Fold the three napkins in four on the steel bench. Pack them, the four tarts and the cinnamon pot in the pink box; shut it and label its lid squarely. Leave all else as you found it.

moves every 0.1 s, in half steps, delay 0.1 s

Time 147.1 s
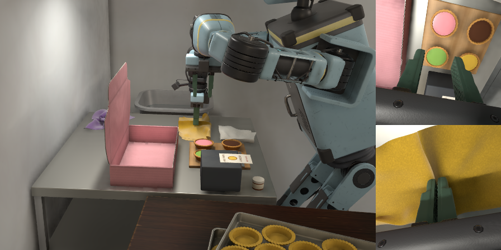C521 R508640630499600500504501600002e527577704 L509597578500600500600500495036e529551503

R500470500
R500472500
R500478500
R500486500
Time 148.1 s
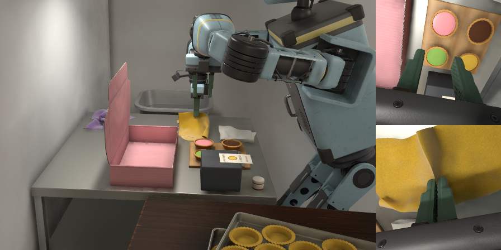C521 R508633630500600500504500600002e527573705 L509597578500600500600500495036e529551503

R500524500
R500528500
R500532500
R500532500e499510496
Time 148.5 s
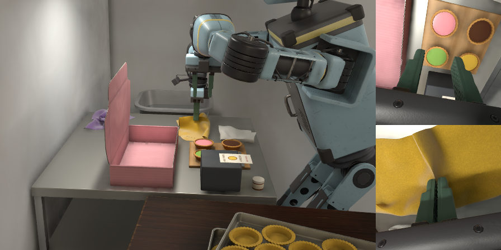C521 R508638630500600500504500600002e527576705 L509597578500600500600500495036e529551503

R500530500
R498524500
R500520500
R500514500500500500510
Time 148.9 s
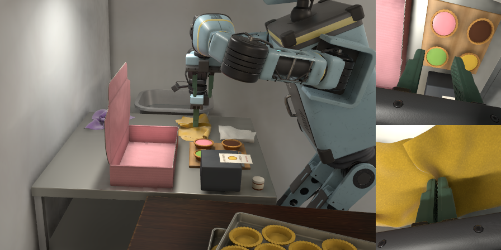C521 R508644630500600500504500600002e527578704 L509597578500600500600500495036e529551503

R500506500500500500507
hold
hold
R500502500500500498509
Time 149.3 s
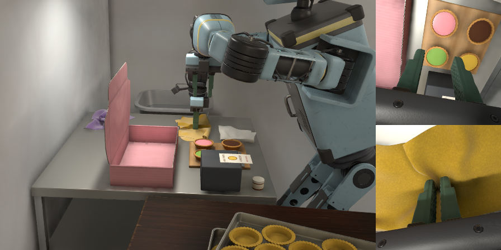C521 R508645630499600500504500600008e527579704 L509597578500600500600500495036e529551503

hold
hold
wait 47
R500502500500500500508
hold
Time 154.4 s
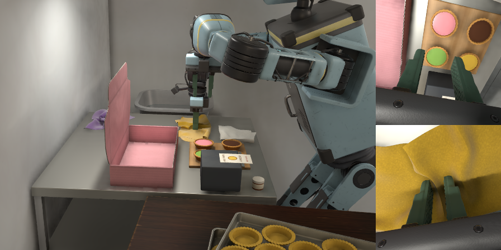C521 R508645630500600500504500600017e527579704 L509597578500600500600500495036e529551503

hold
hold
R502502502500500500508
hold
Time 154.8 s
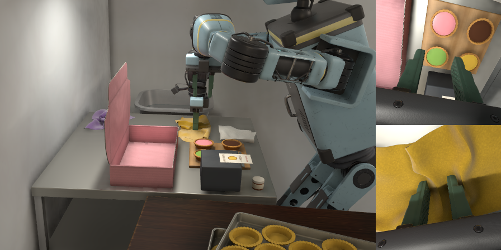C521 R508645630500600500504500600025e527579704 L509597578500600500600500495036e529551503

R500504500502500500508
hold
R500502500500500500509
hold
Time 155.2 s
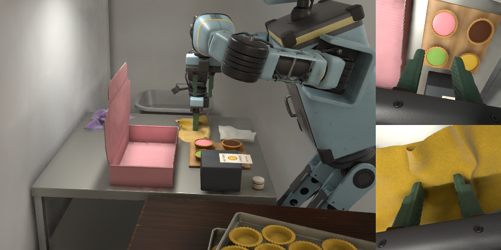C521 R508645630499600500504500600047e527579704 L509597578500600500600500495036e529551503

R500504500500500498509
hold
R500504502500500500508
hold
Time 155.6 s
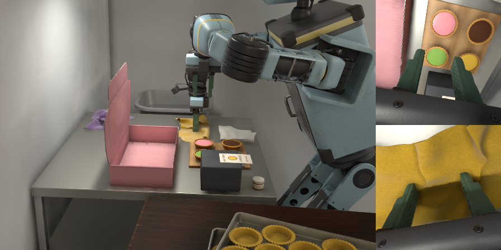C521 R508645630500600500504500600063e527579704 L509597578500600500600500495036e529551503

hold
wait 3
R500494500
R500486500
R500476500500498500500
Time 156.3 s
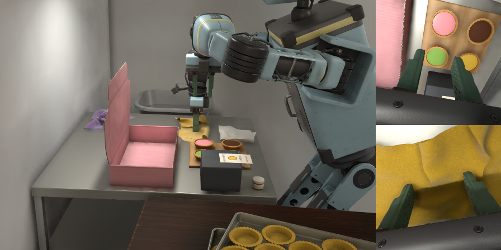C521 R508644630500600500504500600065e527578704 L509598578500600500600500495036e529551503

R500470500500496500500
R500468500500496500500
R500468500500496500500
R500472502500496500500
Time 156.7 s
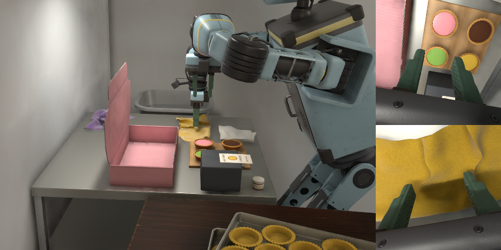C521 R508638630500600500502500600065e527575705 L509597578500600500600500495036e529551503

R500474502500494500500
R502478502500494500500
R502482502500492500497
R501484504500488500500
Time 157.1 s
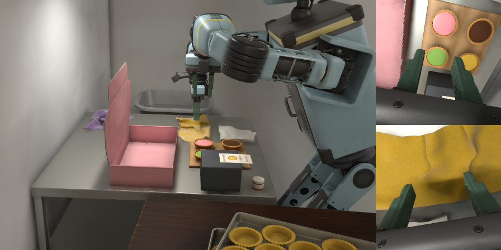C521 R508633631500600500498500600065e527573705 L509597578500600500600500495036e529551503

R503484507502486500500e501482504
R504484509502482500500
R504486511500480498500
R503486513500478498500
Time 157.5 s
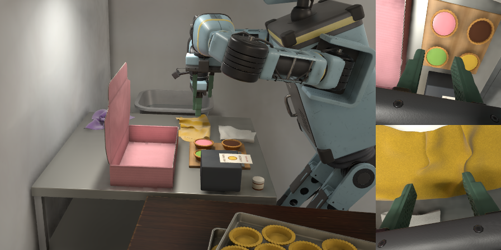C521 R509629632499600500485500599062e527570707 L509597578500600500600500495036e529551503

R505484515500476500497
R507484516500474500500 L502500502
R506486518500472500497 L501502504
R506486518500470500500 L503506507
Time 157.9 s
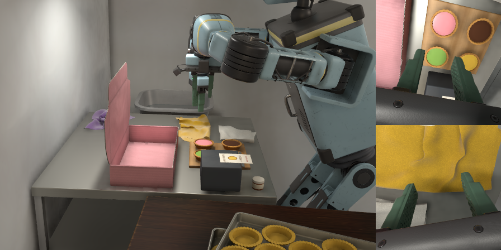C521 R509626635500600500470500595059e529568710 L509598578500600500600500495036e529551503

R506486518500468500500 L502508511500500500503
R508486520500468500500 L503510515e496494507
R507486522502468500500 L504512517e494498511
R507486522502466500497 L504514519e491504514
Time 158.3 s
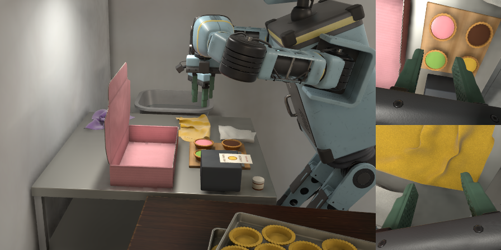C521 R511623639500600500448500586058e531567714 L510599580500600500600500495039e528551505

R509490523500466498500 L506518520e488510516
R507486522500466498500e514488521 L503514523e490502518
R507490522500466498500 L507518526
R507488522500466500500 L507516526
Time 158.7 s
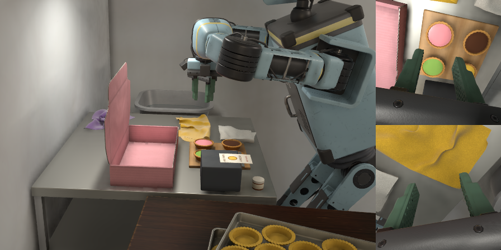C521 R513621644500600500428500570055e533565718 L511603584500600500600500495039e526552508

R509494523500466500497 L507522526500500500503
R507490522500468500500 L505518526
R508490520502468500500 L506518528
R506490520502470500500 L507518526
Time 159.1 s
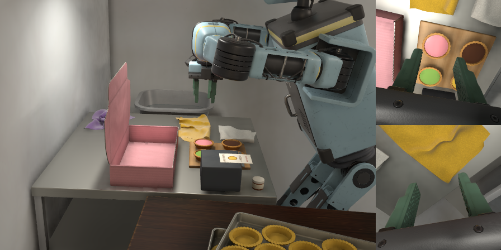C521 R515618649500600500413500549052e537564723 L512606590500600500600500495042e523553513

R506492520500470500500 L507520526
R506494518500472500500 L505518526
R507494516500474500497 L505516526500500500503
R507494516500476500500 L505516522
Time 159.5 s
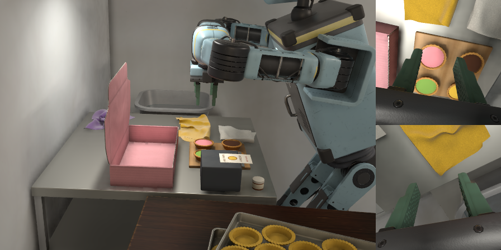C521 R516616653500600500403500526051e540564727 L514611597500600500600500495043e520555520

R505496515500478500500 L506514520
R505496513500482498500 L504512517
R504498511500484498497 L503510515
R502498509502486500500 L502510511
